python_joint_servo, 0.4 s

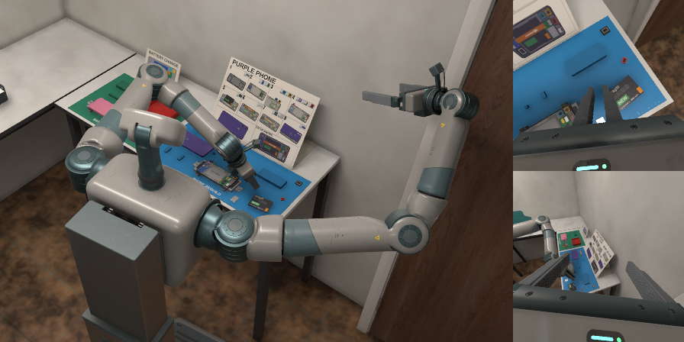R joints 100 66 -47 77 -55 91 -22, 591 -430 593, 44 78 -44, 83 -54 -13, 128. L joints 93 15 -111 116 -124 64 81, 558 -58 53, 37 -23 -90, -53 -85 0, 19. Torso joints 731. Base. Camera -727 -650 1537, 64 29 -71, 46 -89 5
right.servo_j([1.747, 1.156, -0.812, 1.340, -0.952, 1.590, -0.377])
right.gripper.move(0.128)
left.servo_j([1.624, 0.257, -1.938, 2.025, -2.155, 1.117, 1.406])
left.gripper.move(0.019)
torso.move(0.731)
base.move(0.000, 0.000, 0.000)

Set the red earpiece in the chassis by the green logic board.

right.servo_j([1.753, 1.149, -0.806, 1.333, -0.957, 1.599, -0.372])
left.servo_j([1.639, 0.117, -1.941, 1.781, -1.972, 0.896, 0.942])
torso.move(0.727)
